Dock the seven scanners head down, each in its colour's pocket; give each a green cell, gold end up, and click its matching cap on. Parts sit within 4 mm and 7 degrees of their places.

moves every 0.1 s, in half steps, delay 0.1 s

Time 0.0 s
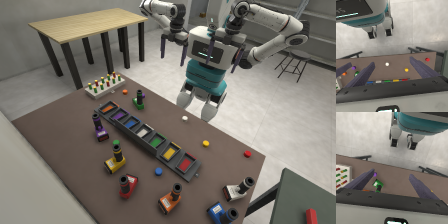C545 R515616478500600500584500445128e473562539 L575599441500600500584500445128e648549440

hold
R500494500 L500494500
R500480500e500482500 L500480500e500482500
R500464500e500464500 L500464500e500464500
R500456500e500456500 L500456500e500456500
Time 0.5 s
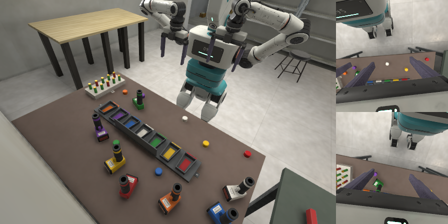C545 R515612478500600500584500445128e473558539 L575595441500600500584500445128e648545440

R500460500e500458500 L500460500e500458500
R500472500e498466499 L500470500e501464498
R500488500
hold
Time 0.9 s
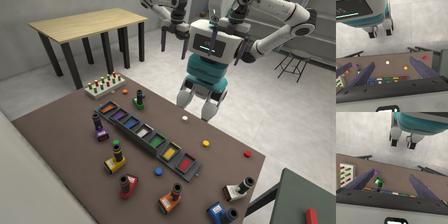C545 R515605478500600500584500445128e473551539 L575588441500600500584500445128e648538440

hold
hold
hold
B500500499
B500500491
